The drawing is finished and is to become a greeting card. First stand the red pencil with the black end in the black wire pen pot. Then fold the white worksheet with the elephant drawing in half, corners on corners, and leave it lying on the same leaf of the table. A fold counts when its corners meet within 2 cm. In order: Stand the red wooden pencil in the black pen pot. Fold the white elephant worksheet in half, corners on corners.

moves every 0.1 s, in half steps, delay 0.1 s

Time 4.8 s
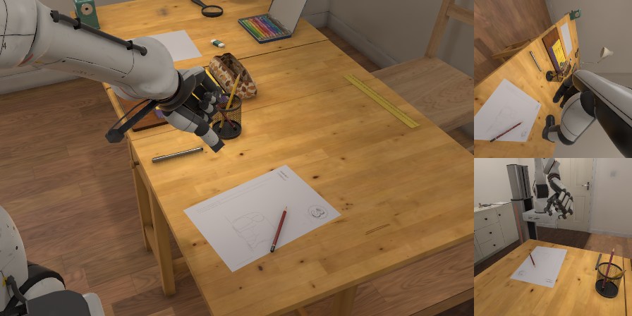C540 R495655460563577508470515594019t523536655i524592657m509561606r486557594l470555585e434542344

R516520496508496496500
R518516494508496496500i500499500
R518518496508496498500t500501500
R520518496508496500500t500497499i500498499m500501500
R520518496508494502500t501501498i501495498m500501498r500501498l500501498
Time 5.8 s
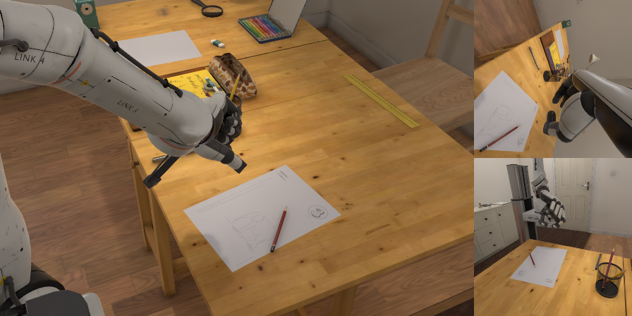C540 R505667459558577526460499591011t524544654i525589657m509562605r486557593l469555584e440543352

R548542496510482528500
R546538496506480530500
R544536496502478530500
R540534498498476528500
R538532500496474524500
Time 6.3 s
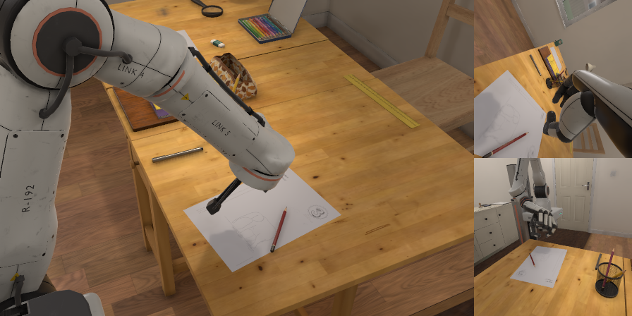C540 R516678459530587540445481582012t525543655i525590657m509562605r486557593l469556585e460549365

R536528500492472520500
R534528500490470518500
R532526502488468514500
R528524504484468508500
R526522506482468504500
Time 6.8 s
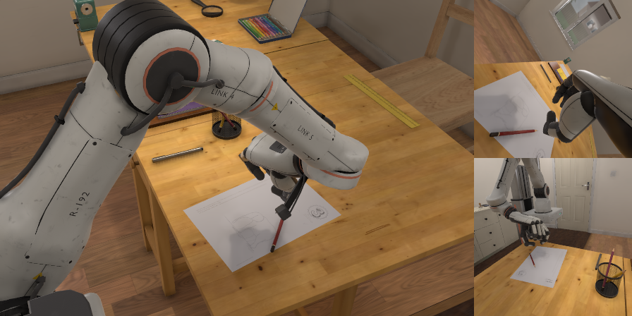C540 R524686458504593536427477565012t525543655i525590657m509562605r486557593l469556585e482563374

R522520506482470502500
R520520504480470500500
R518518506478472496500
R518518506476472494500
R516516506476474492500
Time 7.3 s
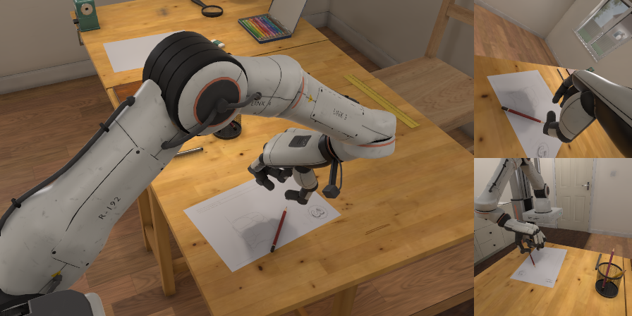C540 R529693458495598517412488545012t525543655i525590657m509562605r486557593l469556585e492577384

R512516506478478490500
R508512506482482490500
R506506504488488494500
R502500502494494496500
hold
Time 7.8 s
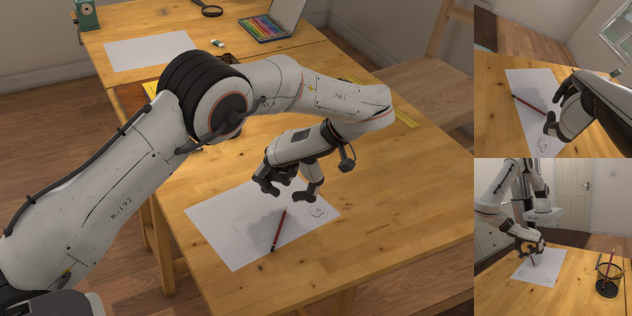C540 R533696458500600500405500530012t525543655i525590657m509562605r486557593l469556585e494588393

hold
hold
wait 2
R496498498
hold
hold
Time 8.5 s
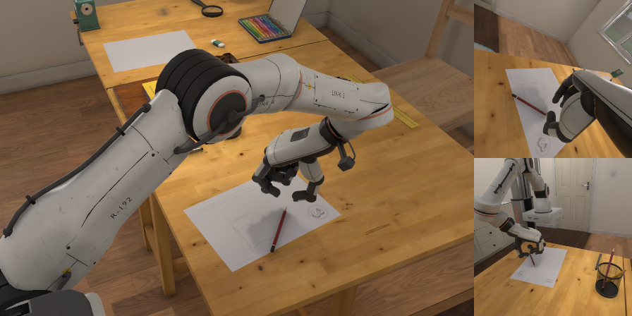C540 R533696458500600500405500530012t525543655i525590657m509562605r486557593l469556585e494588394

R498502500
R500518500
R502536498
R504546498
R504544500
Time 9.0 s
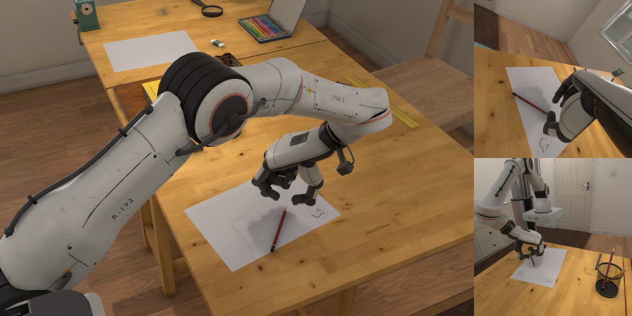C540 R533700458500600500405500530012t525543655i525590657m509562605r486557593l469556585e495590394

R502536498
R500526498
R500520500
R498518500
R498510498
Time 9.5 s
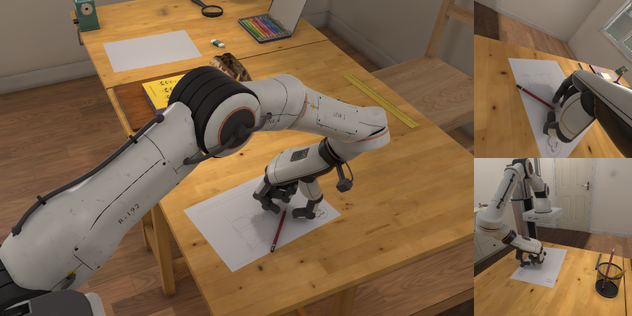C540 R534710458500600500405500530012t525543655i525590657m509562605r486557593l469556585e497596396

R498502498
hold
hold
R500506498
R500510498i499501501
hold
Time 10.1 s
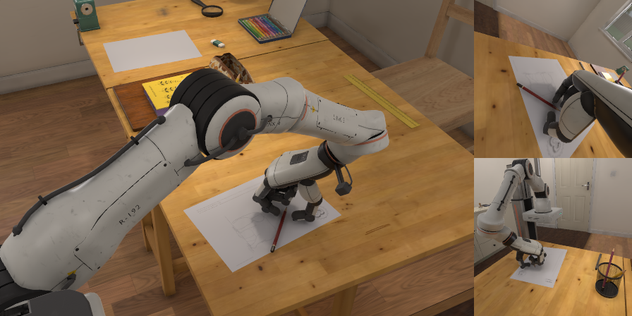C540 R533711458500600500405500530011t525543654i525590655m509562605r486557593l469556585e497596396

hold
R498502500t500505500i500502501
R498496500
R498496498500500500500
R498496498t500502500
Rt500502500
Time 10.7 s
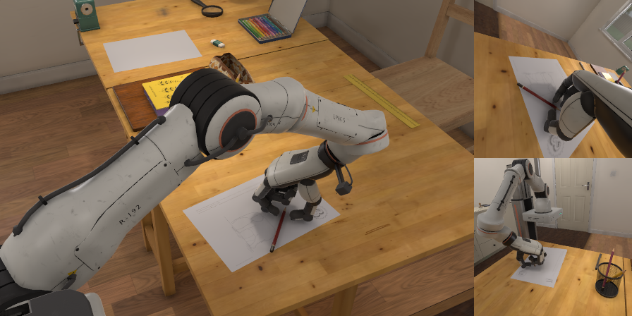C540 R533711458500600500405500530007t525548654i525591656m509562605r486557593l469556585e497596396

hold
Rt500502500
Rt500502500
hold
Rt500502500
hold
Rt500502500
hold
Rt500502500
hold
hold
Rt500502500
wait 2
Rt500502500
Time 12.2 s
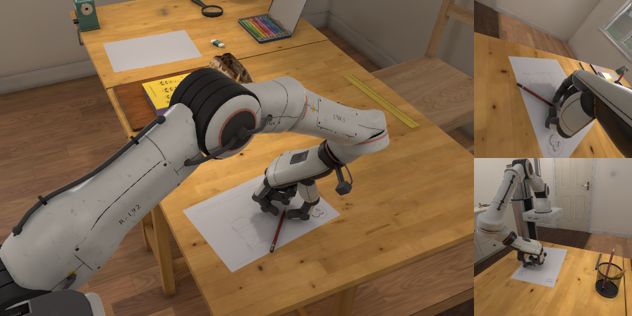C540 R533711458500600500405500530000t525556655i525592656m509562605r486557593l469556585e497596396

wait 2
Rt499502500
hold
Rt500502500
R500494500t501498499i500499500
R500488500t501500498i500497499m500500497r499500498l501500498
R498484500t500502500i500496500m500500501r499500500l501500500
R498482498t499501501i500496501m500500501r500500501
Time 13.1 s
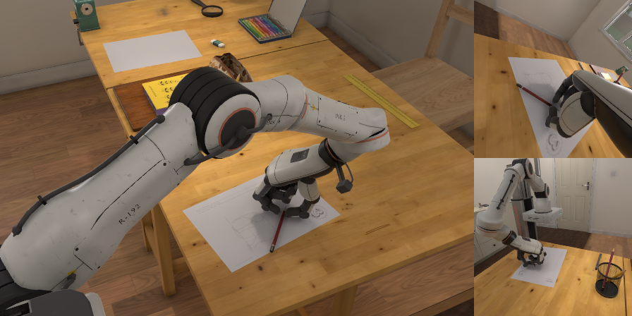C540 R534710458500600500405500530000t525558653i525590656m509562604r486557592l470556584e497596396

R498478498t499501501i500496501
R500470498t500501500i501495500
R500462500t500501500i501494500
R498456500i500495500
R498464498i500495500
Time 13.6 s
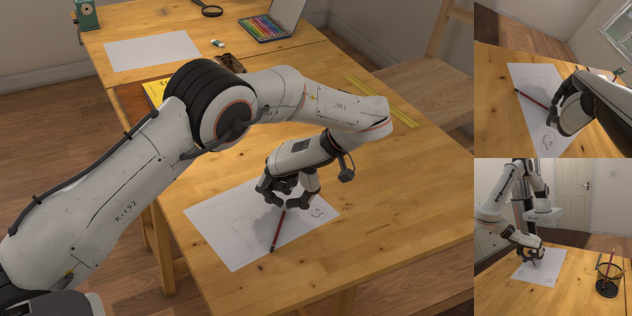C540 R534701458500600500405500530000t524560655i526582657m509562605r486557594l470556585e495591394

R498482498i500494500
hold
Ri501494499
Rt500502499i500497498r500500499l500500499
R498502498t500501499i500499498
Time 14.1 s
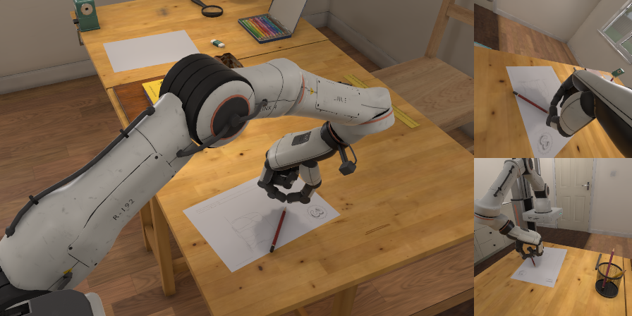C540 R533699458500600500404500530000t524559655i526577658m509562605r486557594l470556585e495590394

R496510500t500496500i500504499
R496520500t500489501i499507500r500500501l500500501
R498526498500498500500t500488502i499508500m499500500
R498530498t500492500
R498530498i500503500
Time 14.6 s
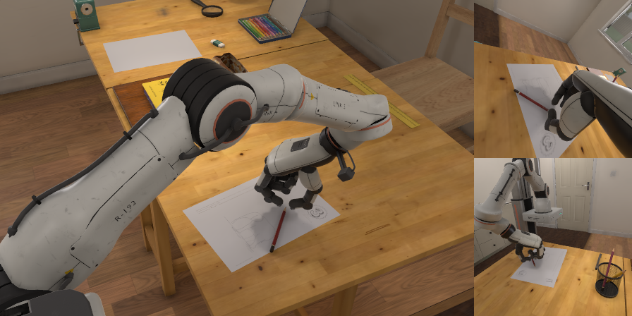C540 R533704458500600500404500529003t524549656i525585657m508562605r486557594l469556585e495592395

R498528500
R500522500
R500516500
R500512498
R498508498
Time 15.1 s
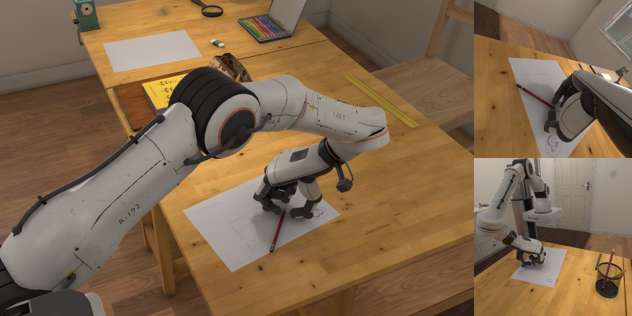C540 R533710458500600500404500529006t524547655i526587657m508562605r486557594l469556585e497596396

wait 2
Ri499500500m501500500
hold
Rt500506500i500495500
hold
Ri501495500
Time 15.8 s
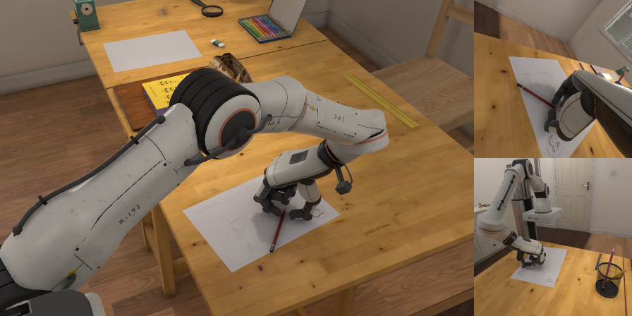C540 R533711458500600500404500529002t524550655i525584657m509562605r486557594l469556585e497596396

Rt500503500i501495500
Rt500503500i500495500
Rt500503500i500495500
Rt500504500i500495500
Rt500504499i501494499
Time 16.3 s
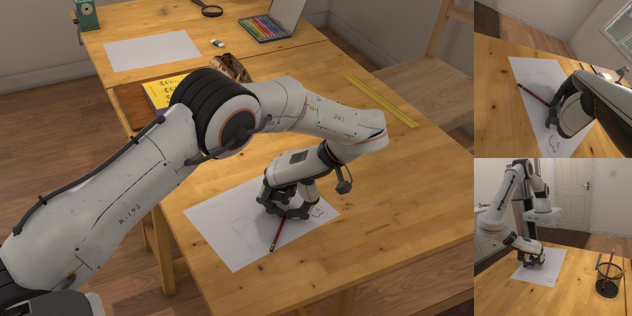C540 R533711458500600500404500529000t524555655i526577657m509562605r486557594l469556585e497596396

Rt501502498i501497498r500500499l501500499
Rt501505497i501495497m500500496r500500496l501500496
Ri501495497
Rm500500495r500500496l501501496
Rm500500495r500500496l501501496
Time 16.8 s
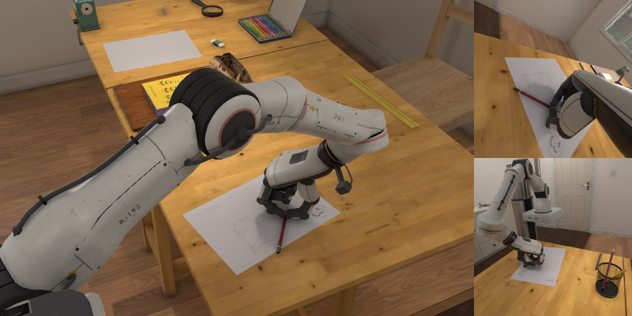C540 R533711458500600500404500529000t524555655i527576657m509562602r486557590l470556581e497596396

hold
Rm500500496r499501496l500501497
Rm500500496r499501496l500501497
hold
Rm500501497r500501497l500501497
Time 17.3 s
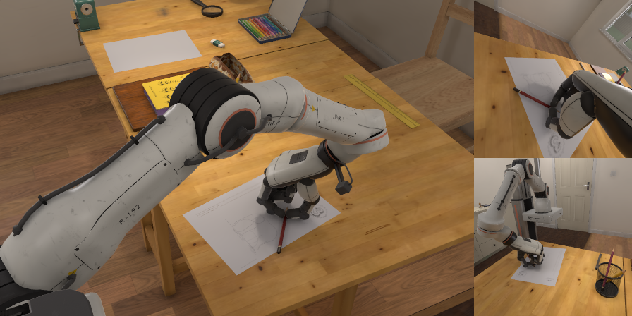C540 R533711458500600500404500529000t524555655i527576657m509562595r486558584l470558576e497596396

hold
hold
Rm500500499r500502499
R498496500
R498490500
R498484498
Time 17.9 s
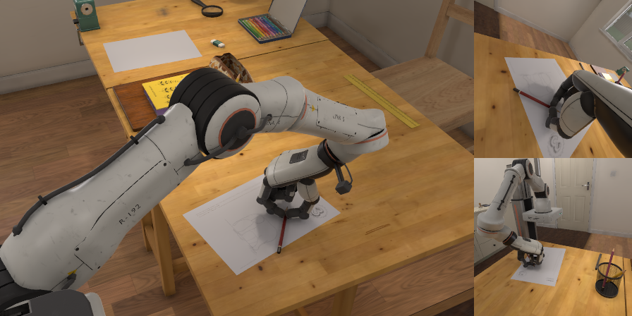C540 R533711458500600500404500529000t524555655i527576657m509563592r486560581l469559574e497596396

R500480498
R500476498
R500470500
R498464500
R498458498
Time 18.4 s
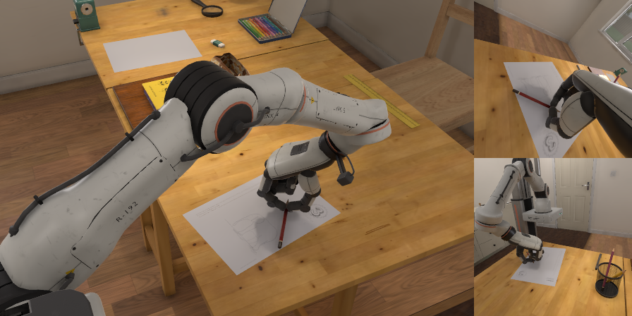C540 R533704458500600500404500529000t524555655i527576657m509563592r486560581l469559574e496593395

R498462498
hold
hold
hold
hold
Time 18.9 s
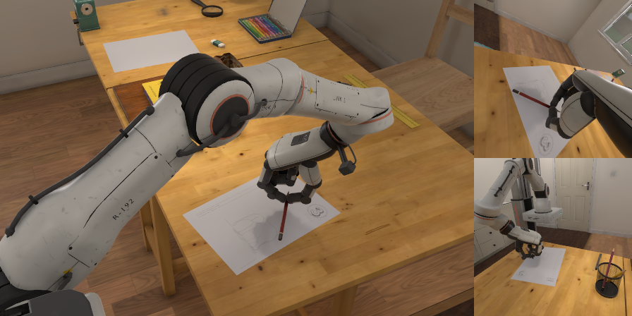C540 R533699458500600500404500529000t524555655i527576657m509563592r486560581l469559574e494590394

R496484508510500502500
R492470518520498506500
R486454528530494506500
R480448538534492506500
R476442550536492504500
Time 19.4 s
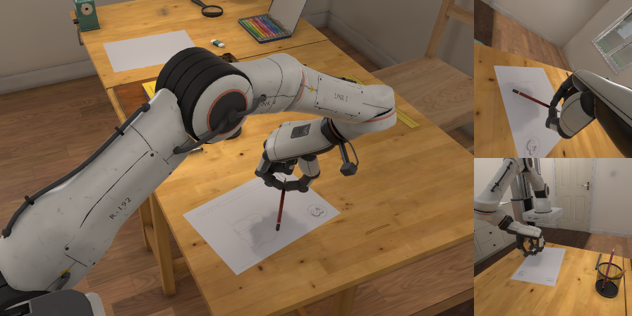C540 R531692464497599517404492525000t524555655i527576657m509563592r486560581l469559574e494586392

R472442556536490504500
R470440562538488502500
R470440566538488502500
R468442568536490500500
R469444572536490500500
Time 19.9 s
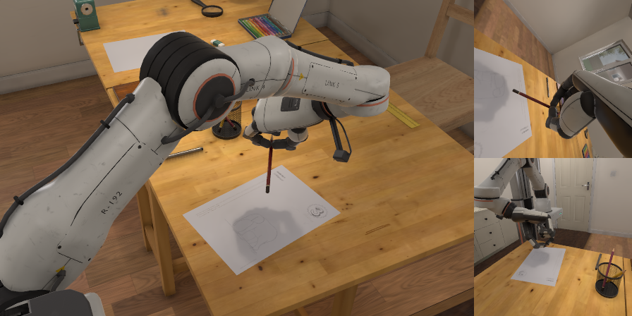C540 R523675482492587548402485512000t524555655i527576657m509563592r486560581l469559574e490581391

R467444574538488498500
R467448574538488498500
R467450574538488498500
R467454574538490498500
R467458576538490498500
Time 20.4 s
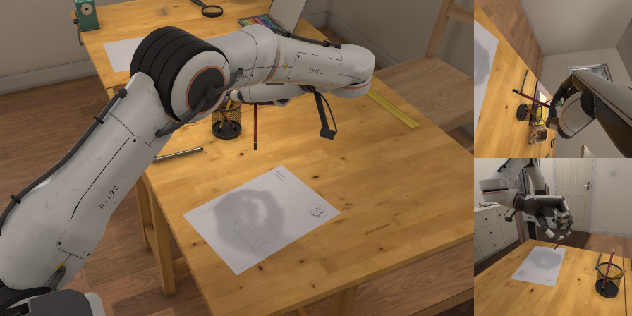C540 R515660504488567573401486496000t524555655i527576657m509563592r486560581l469559574e487580395

R469464576538492500500
R469472574540492500500
R469478572540494500500
R470488566540496500500
R472500562538498502500
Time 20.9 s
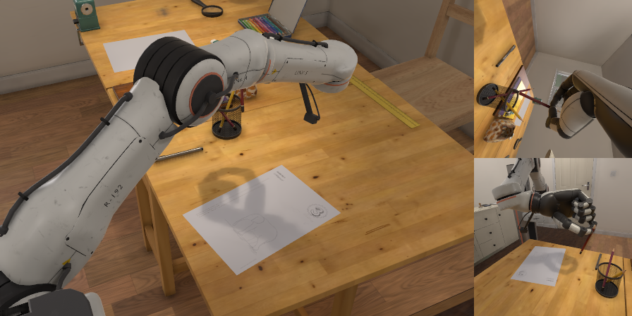C540 R506650526482538591402491484000t524555655i527576657m509563592r486560581l469559574e486587402

R476512550534502504500
R482518536528504504500
R490512516516502504500
hold
R500498496502500500500
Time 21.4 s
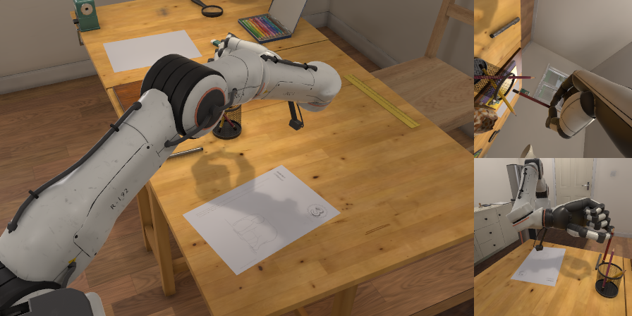C540 R501652537482516597402492483000t524555655i527576657m509563592r486560581l469559574e486597408

hold
R498498498
hold
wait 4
R500520492500500502500
R500544488
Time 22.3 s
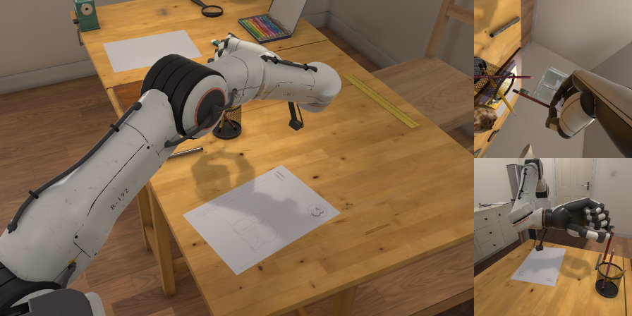C540 R501652537482516597402492483000t524555655i527576657m509563592r486560581l469559574e486598408

R500566488
R500574492
R500574494
R498568496
R498552496
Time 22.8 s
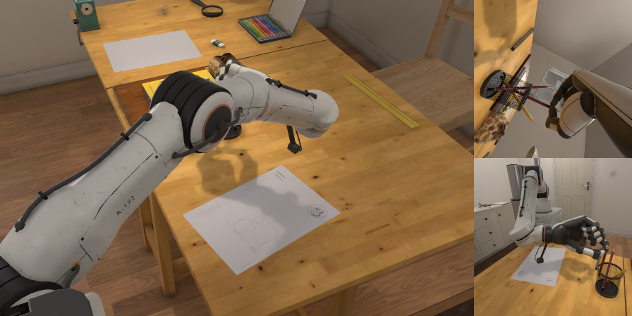C540 R501669535482515597402491483000t524555655i527576657m509563592r486560581l469559574e488606410

R498538496
R500524496
R500516496
hold
hold
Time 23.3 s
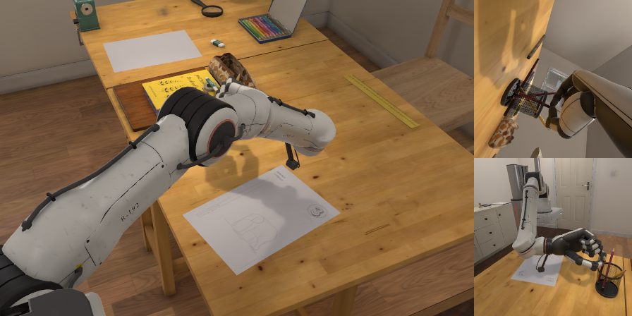C540 R501679534482515597402491483000t524555655i527576657m509563592r486560581l469559574e490613411

hold
hold
Rt500504498i500496498
Rt500501499i500499499
Rt500499500i500501500
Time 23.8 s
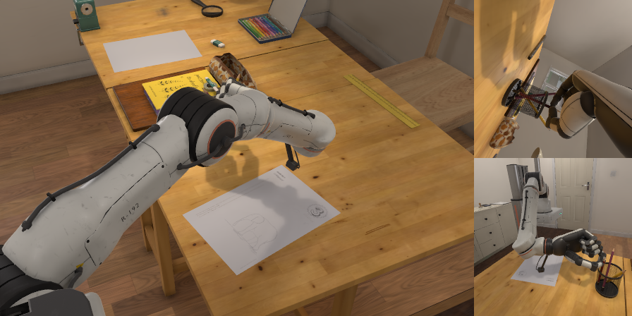C540 R501679534482515597402491483000t524555655i526576657m509563592r486560581l469559574e490613411

Rt500498500
Rt500498500i500502500
Rt500496500i499505500m500500502r500499502l500499502
Rt501492500i499509500m500499507r500498506l500498505
R498498498t501492500i499510500m500500506r500499506l500499505
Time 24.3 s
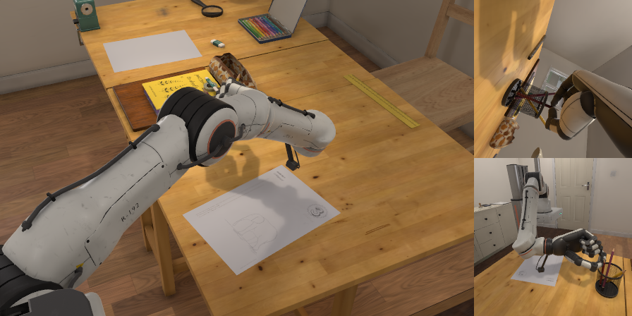C540 R501679534482516597402491483000t524552655i526580657m509563593r486559583l469558575e489613411

Ri499506499m499501506r500499503l500499503
Rt500498500m499500507r500500503l501500502
Rm500498506r500500503l501500502
Rm500499504r500500503l501500502
R500496498m500500502r499500503l500500502
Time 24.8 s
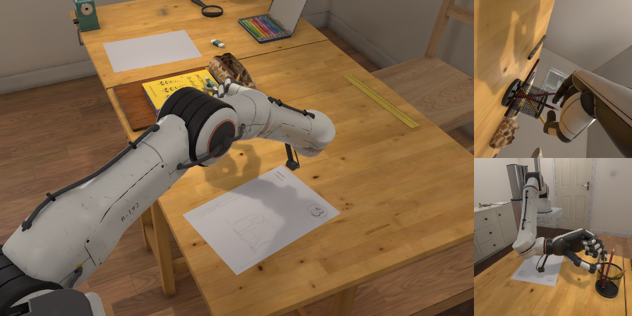C540 R501680534482516597402491483009t524545655i525589657m509561604r486558589l470557580e489613411

R500484498r499500503l500500502
R500468500l500500502
R500444500r500499502
R498432500l501499501
R498444492496496496500l501499501
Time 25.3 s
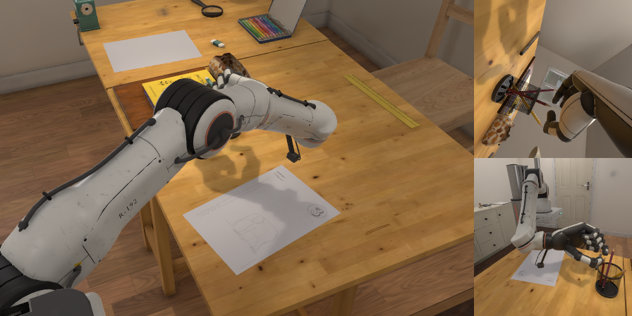C540 R502669535482515597402491483009t525545655i525589656m509561605r486557593l469556584e488606410

R498468486494492492500l501499501
R500486488496494494500
hold
hold
Ri500500501
Rt500496506i499506508
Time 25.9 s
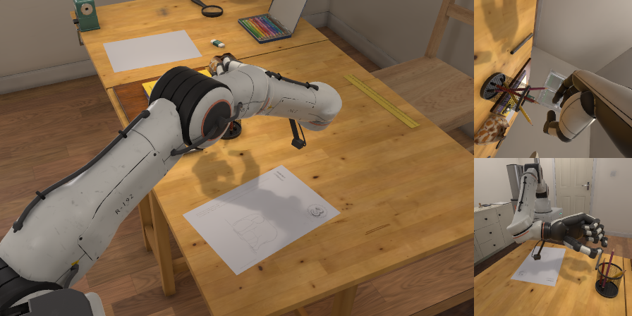C540 R501666533479519596402494480009t525545655i525589657m509561605r486557594l470555584e488603409

Rt500480517i497524519
Rt498458521i495545519
Rt499452514i499545510
Rt500464503
Rt498482498i501513498
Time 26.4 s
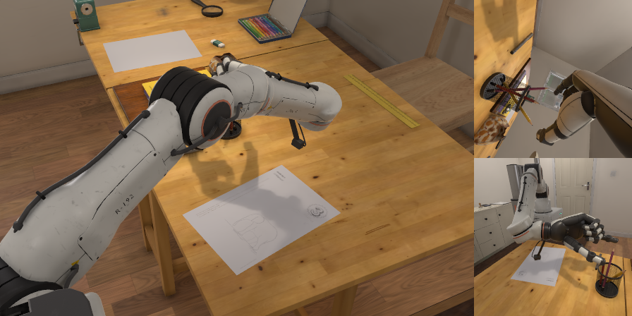C540 R501666533479519596402494480082t523497678i521639678m509561605r486557594l470555584e488603409

Rt498491498i500506498
Ri500504499
hold
R500496496t500508502i500498501
R500490484492496494500t500514501i500490501
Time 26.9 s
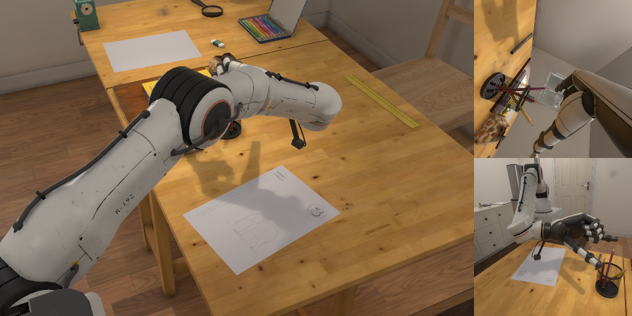C540 R501666533479519596402494480099t521484675i522647677m509561605r486557594l470555584e488603409

R498482466486490488500t500515501i500489501
R498480448478488484500t500511500i500489500
R496488436472486484500t500511500i500489500
R493494426468486484500t500512500i500488500
R491504420464486484500t500511500i500488500
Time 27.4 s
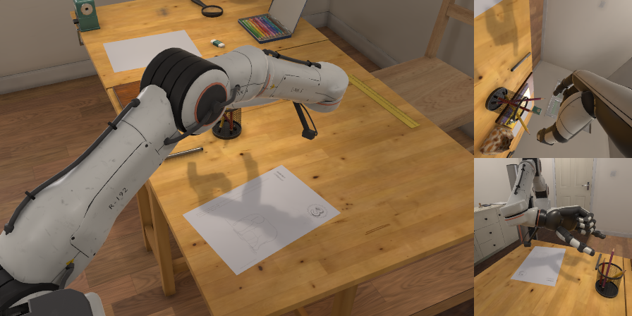C540 R501664521474538589404501471068t522506677i522628678m509561605r486557594l470555584e487593405

R491512418464488486500t500510500i500488500
R491518414464490486500t500510500i500488500
R491524412462490488500t500509500i500488500
R491526412462490488500t500509500i500488500
R491532410462490488500t500509500i500488500
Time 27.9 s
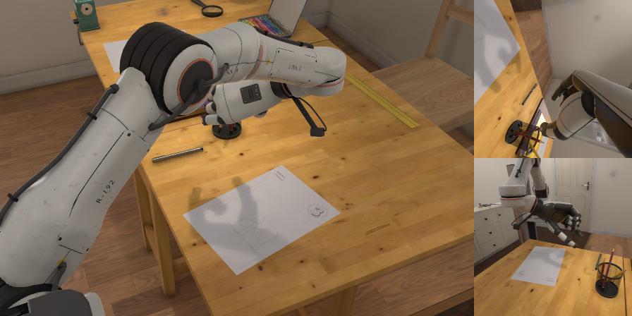C540 R499670497473568569407502462042t522522677i522608678m509561605r486557594l470555584e483581399

R491530410462490488500t500510500i500495500
R489532410462490488500t500504500
R489534412462488488500t500506499i500491499m500500499r500500499l500500499
R489534414462488488500t500501500i500497500m500501500r501500500l500500501
R489534416464488488500t500505499i500495499r500500499l501500500
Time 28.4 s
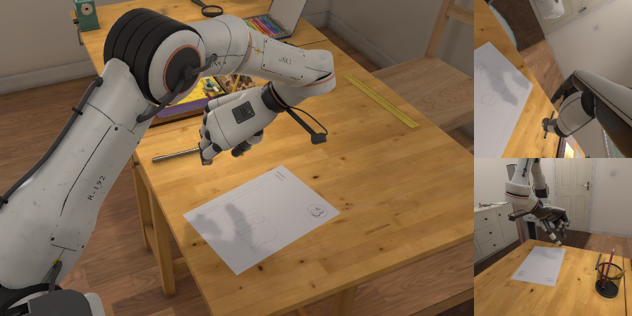C540 R497680472477589540411498454025t522533676i522597678m509561605r486557593l470555584e479575396

R489532418464488488500t501515497i501487497m500500497r500501497l501501497
R489530420464488486500t500501500i499500500m500500501r499500500l501500500
R489528424464486486500i499505501r500500501l500500501
R489526428466484486500t499493502
R490520440470486488500r500500501
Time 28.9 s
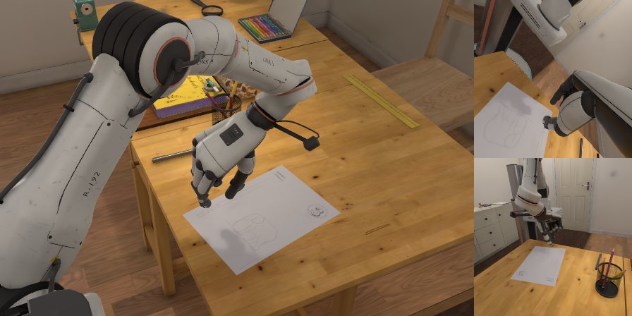C540 R495689449486599509417493445022t522536676i522596678m509562605r486557593l470555584e476573397

R492514452476488490500
R494508472486492492500
hold
R498498498498500500500
hold
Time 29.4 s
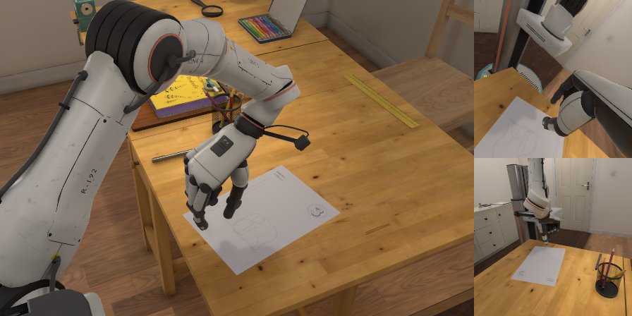C540 R495692440492600494420490441024t521535677i522597678m509562606r486557594l470556585e473573399

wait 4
R498500500
hold
hold
hold
R498534500
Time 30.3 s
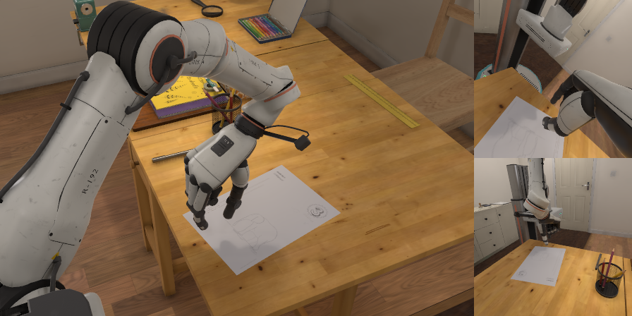C540 R495693440492599494420489441024t521535677i522597678m509562606r486557594l470556585e473574399

R498566502
R498562500
R498536500
R498520498
R496516498
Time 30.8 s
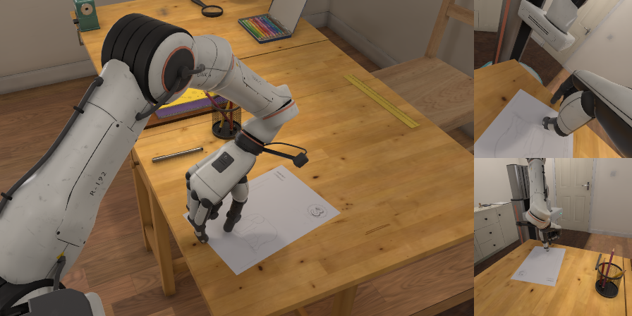C540 R494704441491599493420489441024t521535677i522597678m509562606r486557594l470556585e476580403

R486514496500506500500
R470512496498512502500t500498500
R456512494498518504500t499499500
R448514494498520504500
R446514494498522504500t497504500
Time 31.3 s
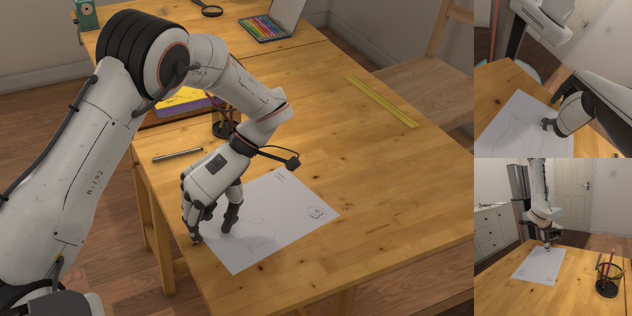C540 R490705441493600495415492447028t524531677i522597678m509562606r486557594l470556585e474577402

R446514494500520506500t496506500
R452516492502514500500t496508499
R456518490506508490500t495510499
R460520488508504482500t496511499
R464522488510500478500t496512499
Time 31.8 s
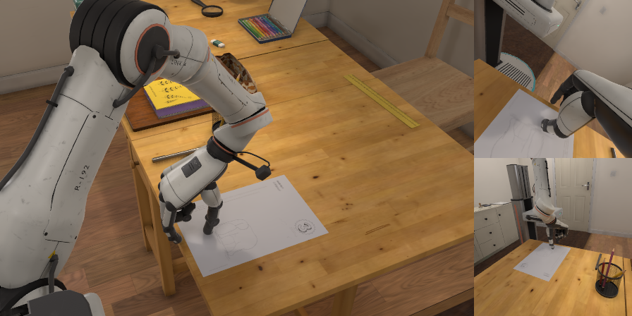C540 R480706441501600500408500461030t522529677i522597678m509562606r486557594l470556585e468569397

R466522490512498476500t498513498
R468520490512500476500t498515498
R470520488512500476500t498515498
R472518490512498476500t500515498
R476516492510498478500
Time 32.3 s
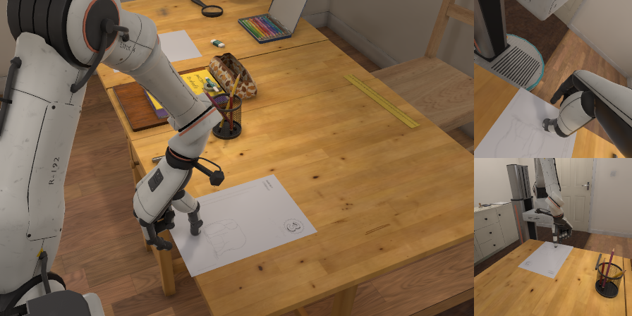C540 R474709440528595511412530463027t519531677i522597678m509562606r486557594l470556585e455558390

R484514494506498484500t501514497
R492510494504498492500t502512497
R496508494500500500500
hold
Rt503509499
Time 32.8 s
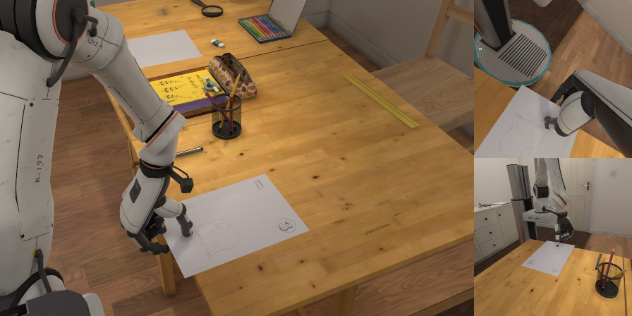C540 R471710440542589518418546465021t519537676i522597678m509562606r486557594l470556585e449555387

Rt503504500i500498500
R496508498498508504500t502500500i500496500
R496508500498514504500t502499500i500495500
R496506500498518502500t502499500i500495500
R496506502498518502500i500495500
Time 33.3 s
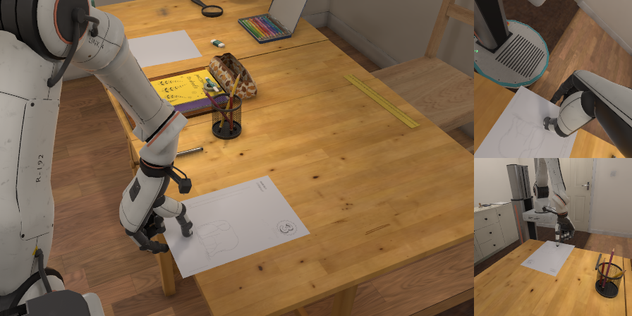C540 R471710440542589516416545470022t519535676i522594678m509562606r486557594l470556585e449555387

R498506504498518502500t502500501i500495500
R498504504500518502500t502500500i500495500
R498504504500518502500i500495500
R498504504500518502500i500495500
R498504504500520502500i501495500
